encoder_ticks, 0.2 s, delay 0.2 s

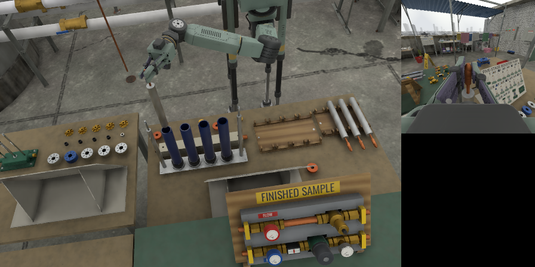R joints 4 110 70 92 -27 -74 -71, 731 -511 1295, 87 -49 0, -49 -87 0, 12. Torso joints 618. Base. Camera 1564 -307 2007, -61 -5 -79, 10 99 -13
2088,3296,2840,3092,1738,1208,1242,12,618,0,0,2048

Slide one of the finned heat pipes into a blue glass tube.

2087,3285,2848,3100,1754,1215,1236,0,618,0,0,2048
